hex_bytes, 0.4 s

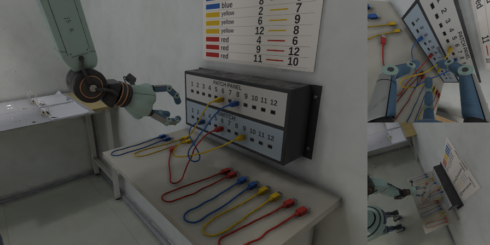R -38 220 720, 72 44 54, 70 -43 -57, 42, tips 0 -29 147, 25 15 147, -25 14 147. Base. Camera 414, -1 34 94, 100 3 0

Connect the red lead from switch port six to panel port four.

7565A69E7B6186B6CDD9C80083C7FF7CF7DF7FF8367DE7FF800800800
